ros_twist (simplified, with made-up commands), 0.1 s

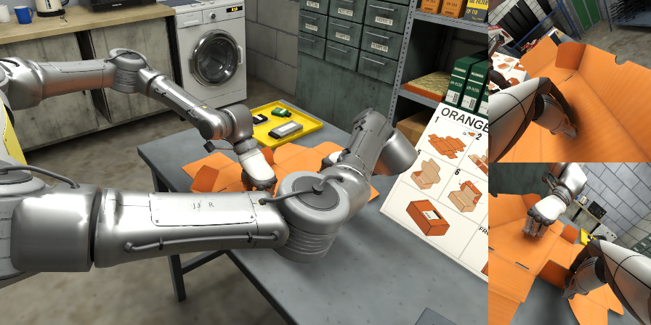R 754 -115 51, 0 18 -98, -1 98 18, 0, tips 19 44 122, 20 57 123, 7 47 75, -11 44 67. L 602 -8 1, 0 0 -100, -8 100 0, 0, tips 19 -42 118, 21 -51 119, 8 -48 68, -12 -46 60. Base. Camera 155 -675 667, 44 71 -55, 84 -54 -3

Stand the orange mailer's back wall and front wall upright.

right_twist: {linear: {x: -0.060, y: 0.000, z: 0.048}, angular: {x: 0.00, y: 0.00, z: 0.00}}
right_gripper: {position: 0.000}
right_thumb: {thumb_x: 0.000, thumb_y: 0.000, thumb_z: 0.000}
right_index: {index_x: 0.000, index_y: 0.000, index_z: 0.000}
right_middle: {middle_x: 0.000, middle_y: 0.000, middle_z: -0.012}
right_ring: {ring_x: 0.000, ring_y: 0.000, ring_z: -0.016}
left_twist: {linear: {x: 0.000, y: 0.000, z: 0.000}, angular: {x: 0.00, y: 0.00, z: 0.00}}
left_gripper: {position: 0.000}
left_thumb: {thumb_x: 0.000, thumb_y: 0.000, thumb_z: 0.000}
left_index: {index_x: 0.000, index_y: 0.000, index_z: 0.000}
left_middle: {middle_x: 0.000, middle_y: 0.000, middle_z: 0.000}
left_ring: {ring_x: 0.000, ring_y: 0.000, ring_z: 0.000}
cmd_vel: {linear: {x: 0.000, y: 0.000}, angular: {z: 0.00}}
